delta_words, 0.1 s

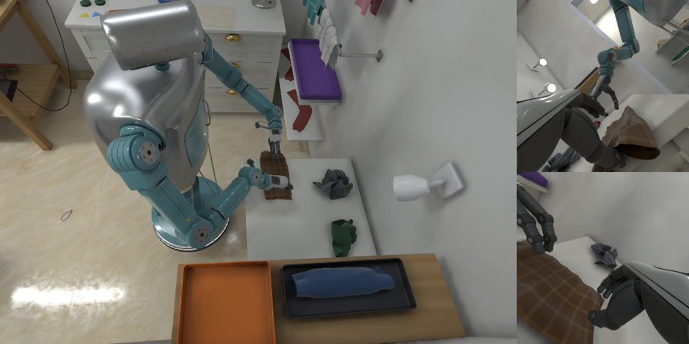R 168 1028 526, 17 98 10, 98 -17 6, 34, tips 15 22 124, 21 71 125, 4 71 125. L 151 1040 694, 4 70 -72, -5 72 70, 80, tips 15 1 124, 21 -94 125, 4 -95 125. Base. Camera 1079, 7 86 51, 100 -8 0

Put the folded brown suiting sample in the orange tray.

R right 0 open 1t500499500i500500500m500500500 L away 1 tipaway 0 close 6t500495500i500503500m500503500 B500500500
